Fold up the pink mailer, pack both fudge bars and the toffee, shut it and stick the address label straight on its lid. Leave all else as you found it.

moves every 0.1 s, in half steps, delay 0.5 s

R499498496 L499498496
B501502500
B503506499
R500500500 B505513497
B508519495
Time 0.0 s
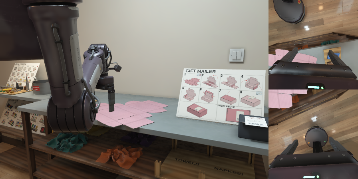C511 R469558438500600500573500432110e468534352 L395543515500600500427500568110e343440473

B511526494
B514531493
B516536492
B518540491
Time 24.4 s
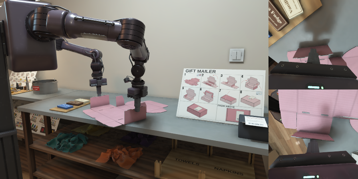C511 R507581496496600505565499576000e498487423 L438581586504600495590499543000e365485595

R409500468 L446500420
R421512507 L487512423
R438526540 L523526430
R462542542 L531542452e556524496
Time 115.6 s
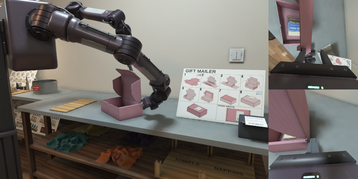C511 R513585532456557569584500554000e495500436 L502530532529594518579466551050e417444551

L453554474491500515510
L460560479491500515500
L468564482491500515510
L480564491490500516500
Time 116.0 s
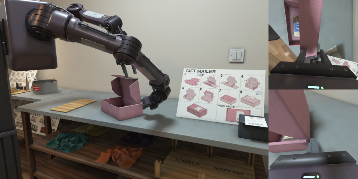C511 R513585532456557569584500554000e495500436 L494540527522596514581474552058e418447553

L490560498491500515505
L501554504492500512500
L508544506492502509500
L509532508e514524476
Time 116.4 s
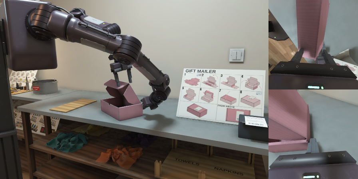C511 R513585532456557569584500554000e495500436 L486552522513599508583485554075e420455554

L508524509
L505520506
L501522504502498499520
R494500499 L494524499
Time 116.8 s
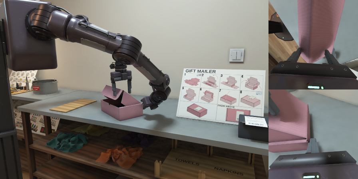C511 R513585532456557569584500554000e495500436 L485565521500600500584500554084e423464551

L487524497
L485526494
L486522496
L489520496
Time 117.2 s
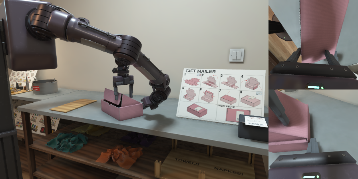C511 R513585532456557570584500554000e495500436 L486570522500600500584500554084e424467550

L493518498
L494516499e505524496
L494512499e502526499
L496512501
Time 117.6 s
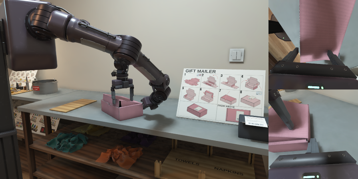C511 R513585532456557569584500554000e495500436 L485574521500600500584499554104e424469550

hold
hold
R520474471497502497514 L491468505497502505492
R537450441495506491525 L486430514495502504484
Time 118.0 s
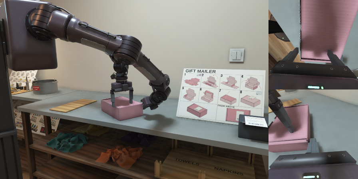C511 R513585532456557569584500554000e495500436 L484577521501600501584499554104e424472551

R522442428493512482500 L474432534492502499500
R489448426490516475500e491470384 L456460551489504496500
R478446425488518469531e473472378 L445476568488506494481
R473442419486520467500e462460381 L439482583485506494500
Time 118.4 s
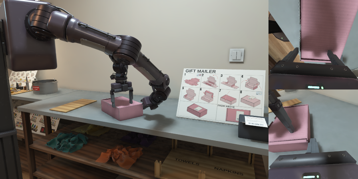C511 R515584530457558569585499553000e496499434 L483575521501600501584499554104e424471552

R481446413488518466506e457452393 L437486590485506494492
R495458409489514465500 L437488590484506493500
R516474402495508465500 L437488587484506493492
R536490399500502469500 L436486586485506494500e404490553
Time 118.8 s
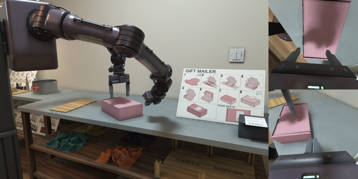C511 R518573515473567569589489545019e493490407 L478565529503600495586500552081e413464568

R546500398502498470500 L437486587487508493492
R550504397500496469500 L437486587485508491500
R550502397500496469504 L434486590484506493492
R549500398502498467500 L434486590485506494500
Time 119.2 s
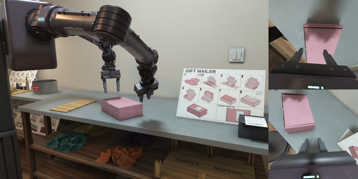C511 R517562492505576564587465535032e482480384 L462562552508598481588501547064e391462586

R549500398502498467505 L435488589487506493493
R550500397503498469500 L435486589485506491500e444514507
R550500397503498469500 L434486590485506494500e458518506
R550500397500498469500 L435486589485508494500e481516502
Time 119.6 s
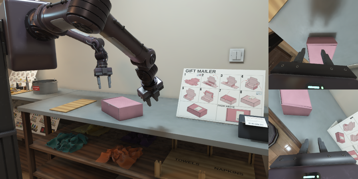C511 R527563472519574565578448536032e470474373 L450559569513595471591501542049e370461594

R549500396500498469503e491502495 L452490568488506494500e494510502
R550500397502498467500 L477496529
R550498397502498467500
R549500393502498467500
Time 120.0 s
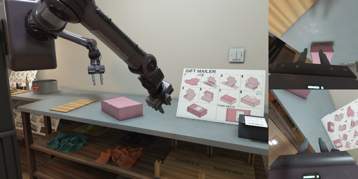C511 R540563446537564567560428536037e463469369 L434556591516589458593501538041e356464596

R537500418503498475500 L499498498
R515498467
hold
hold
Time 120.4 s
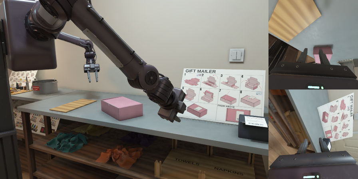C511 R551563423550553568540416537040e463470368 L428555600518586453594500535041e354465596

hold
hold
hold
R499498498 L499498496
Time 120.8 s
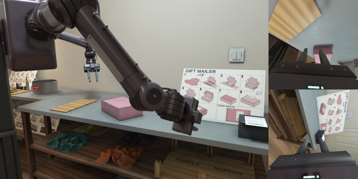C511 R557564412555547569530412536040e466473370 L428554600517587453594500535041e355465596

hold
R497496500
hold
R497498500
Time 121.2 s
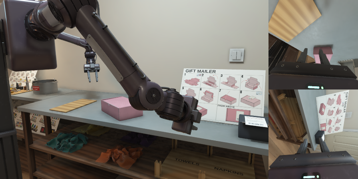C511 R556563412555547569530412536040e466473370 L428554600517587453594500535041e355465596

hold
B501495503
B502484510
B504473517
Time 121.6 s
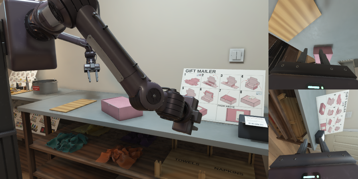C511 R556563412555547569530412536040e466473370 L428554600517587453594500535041e354465596

R505504493500500500500 B506463523
L506496491 B508455528
B509450531
B509449532
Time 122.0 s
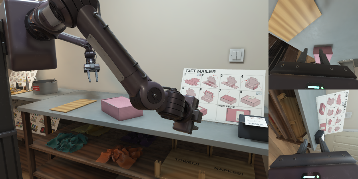C511 R560562413554547570529412537040e469473369 L428555599519586453593500537041e355465594

B509450532
B508454530
B507460525
B505469519
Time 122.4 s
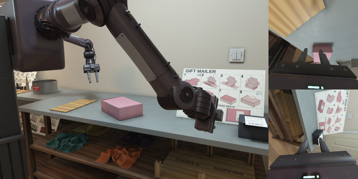C511 R578563415548547574526412539040e492473365 L432554590522587455590500544041e359465579

B503479513
B502490507
hold
hold
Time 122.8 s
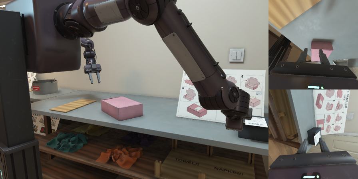C511 R600564420541547578522412541040e516473362 L437554580526587457585500553041e364465563

hold
hold
hold
hold
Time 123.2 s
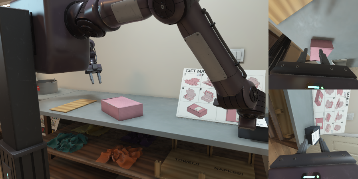C511 R603563421539547579521412542040e523472361 L438554578527587458584500554041e366465559

hold
hold
hold
E499500
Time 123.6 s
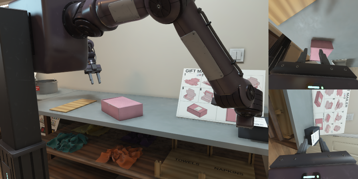C511 R603563422539547579521412542040e523473362 L438554578527587458584500554041e366465559

E486500
E458500
E424500
E398500
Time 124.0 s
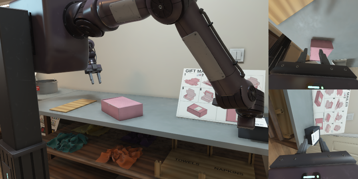C511 R603563422540547579521412542040e523473362 L438554578527587458584500554041e366465559

E387500
E394500
E420500
hold
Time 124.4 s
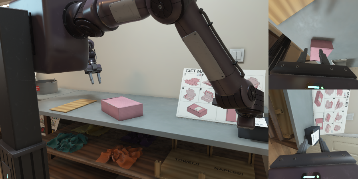C511 R603563422540547579521412542040e523473362 L438554578527587458584500554041e366465559

hold
hold
hold
hold
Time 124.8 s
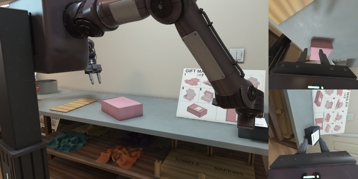C511 R603563422540547579521412542040e523473362 L438554578527587458584500554041e366465559

hold
hold
R524514500509500495500
R552526501515502491492
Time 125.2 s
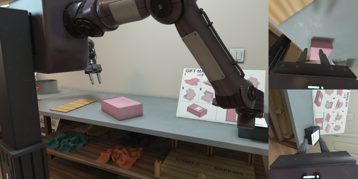C511 R603563422540547579521412542040e523473362 L438554578527587458584500554041e366465559

R550526511515500491500
R535520514512498492500e525586562
R526514511511498494500e504592545
R522514505511500494500e486606546
R520514518 L495498498
R522518534
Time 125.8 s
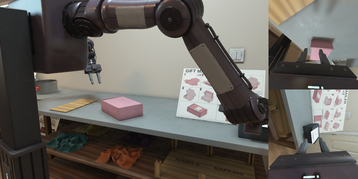C511 R613569423541538583517407534040e532485374 L438554578527587458584500554041e366465559

R523514541
R519512537500502500500
R516506533
R513504530500502500497
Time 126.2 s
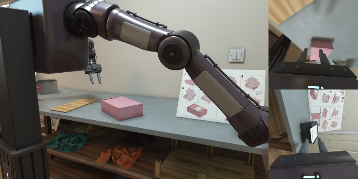C511 R617572425542531585514405528032e531506384 L437554578527587458584500554041e366465559

R505500518
R499496506
hold
R498498499501500498471
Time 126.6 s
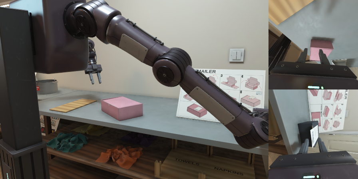C511 R623575434542531585514405528032e529514391 L438555578527587458584500554041e366465559

hold
hold
R495496502
hold
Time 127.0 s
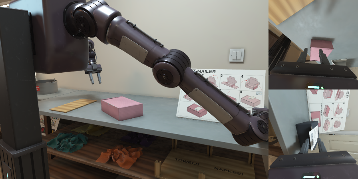C511 R624575436543531585514405528023e529514393 L438554578527587458584500554041e366465559

hold
hold
R493498497e503490493
R489496491e507482485
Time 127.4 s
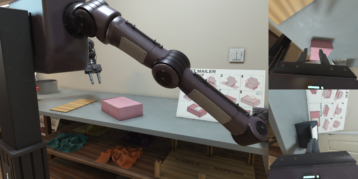C511 R624575436543530585513405527000e529515393 L438554578527587458584500554041e366465559

R488490484497498501500e507476479
R485486476e508468473
R484480473e509462471
R482476477
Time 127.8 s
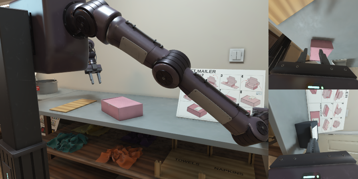C511 R624575436544530585513405527000e529514393 L438554578527587458584500554041e366465559

R484468486494500504500
R483464488487500505500
R479462484483500508500
R474464489485500509500
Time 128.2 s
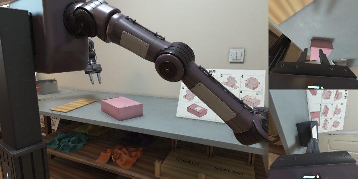C511 R621573432543531585514405528000e531507386 L438554578527587458584500554041e366465559

R469464497485500509500
R449468521487504510500
R426470543489508510500
R412478559487510510500
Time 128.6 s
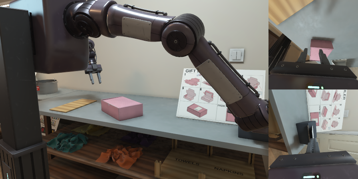C511 R618565428542541581518409536000e533486375 L438554578527587458584500554041e366465559

R406486568489510510500
R405490569489510510500
R405490569490512508500
R404490567491512509500
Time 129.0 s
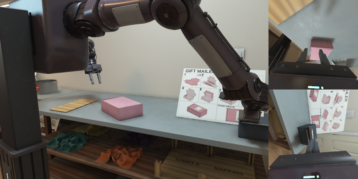C511 R608559432542550576525413543000e523473361 L438554578527587458584500554041e366465559

R404490567491512509500
R406488568491512509500
R406488568491512509500
R406490568489512510500
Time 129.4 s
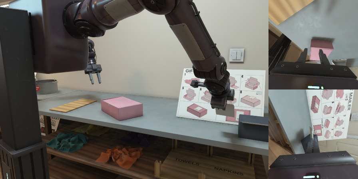C511 R588556447545559567535419548000e517467356 L438554578527587458584500554041e366465559

R407490566489512510500
R407490566490512508500
R407490566490512508500
R413490562491512509500
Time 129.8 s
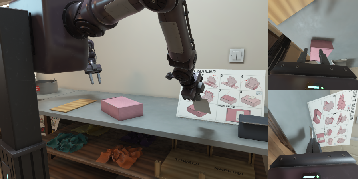C511 R564554464546568557547427549000e519468358 L438554578527587458584500554041e366465559

R417490559491512509500e575544650
R430492550490510507500e561530661
R446492542492508503500e537516648
R447496535493508506500e524488638
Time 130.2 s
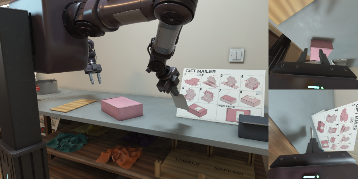C511 R544552479546575548556434550000e531477371 L438554578527587458584500554041e366465559

R446494533494508508500e511440641 L502498495500500500486
R439492538492510507500e492400659 L533502484494500495500e530510507
R431490546490512507500e466394664 L567508473485500489500
R422492557490512507500e443406656 L591512468482500487500
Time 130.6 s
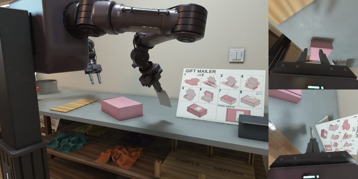C511 R531550489546579541561439550000e543484402 L438555579527587458584500554041e366465559

R417496564490512508500e418418643 L600518464478500486500
R418494575493510506500e403420623 L605512462479500484488
R423496584e390430604 L603512461479500484500
R431498590500500500500e383442586 L578508467483500488500
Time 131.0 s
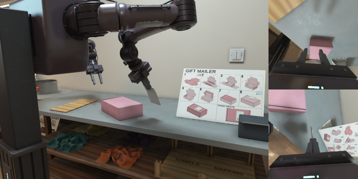C511 R515548501544584533568445548000e541465435 L448556575531582451584500554039e371467560

R437498592501498498500e396472572 L537502481492500494500
R438500595503498499500e414506560
R437502597503498499500
R452500573
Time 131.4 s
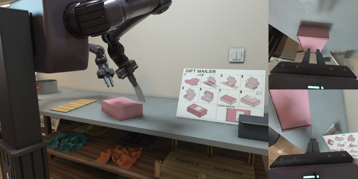C511 R500548516544586527573449546000e520448464 L468559568538570440584500554020e387475561

R480498530
R499498502
hold
L501498494
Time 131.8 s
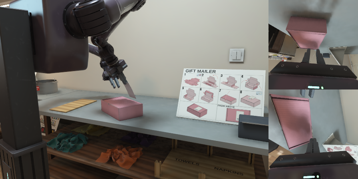C511 R484548540545585528571447546000e498446478 L473560567540567437585500553020e391478561

hold
R498504499
R501524498503502499500
R502542496
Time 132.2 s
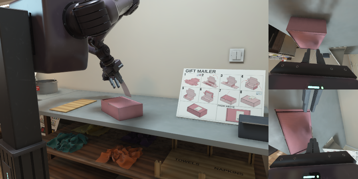C511 R483548543545585528571447546000e495448480 L473560566540567437585500553020e391478561

R492536490
R481522483
R476518480
R475522482 L501498492
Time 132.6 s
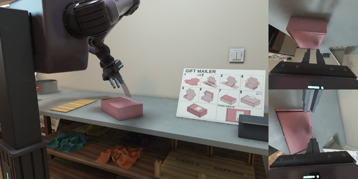C511 R483551543545585528571447545000e495449481 L473560567540567437584500553020e391478561

R477528483 L518504469
R481532485 L537510442
R484534486e498540510 L546518426
R488536488e500544509 L548524423
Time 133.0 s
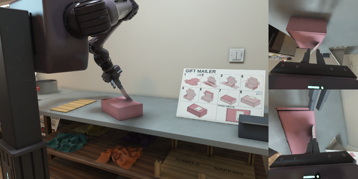C511 R480557540545584529572447545000e493454483 L473560567540567437585500553020e391478561

R493536490 L543532429
R496534494e498534505 L535538441
R498522495e500530504 L521540463
L511538481
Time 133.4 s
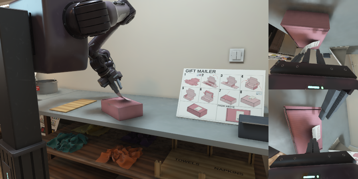C511 R475566537545585529572447545000e491460485 L481563554540567437585500553020e391481560

L502532490
R501498498500500500522 L500524496
L499512497
L496512498501500503500
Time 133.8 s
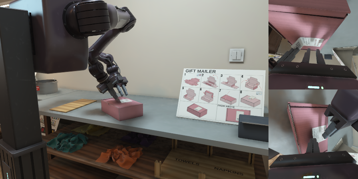C511 R474572537545584529571446545000e491467486 L487571544540567437585500553020e395488559

hold
hold
hold
R495492496500500500513
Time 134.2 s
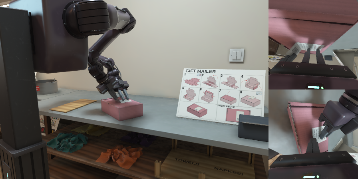C511 R474571537546584528571446545000e491467486 L488575543540566437585499553020e397490558

R476466480
R460440462499500502516
R479446440499500506500e517450486
R509468421500500511518e543440473 L494508493
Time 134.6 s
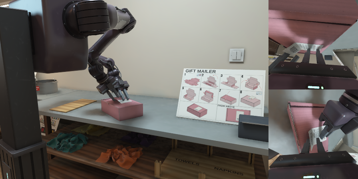C511 R474572537545584528571446545022e491467486 L488575544540566437585499553020e397490558

R532484409498500514500e567452462 L496492494
R543492403497500516523e571452453 L491474491
R545494400499500517500e573456445 L463470475
R541492398499500517529e582470434 L432484456
